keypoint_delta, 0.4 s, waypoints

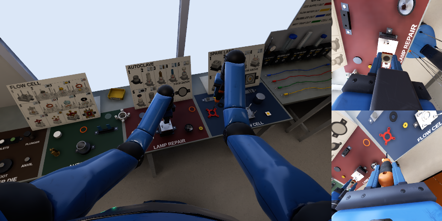R 281 639 544, 0 100 0, 96 0 -29, 32. L 1 774 480, 0 100 -1, 24 -1 -97, 29. Base. Camera 910, 0 82 57, 100 0 0

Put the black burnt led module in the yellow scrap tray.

R500500500530499490470499509 L500500500499500504501500496 B504502495
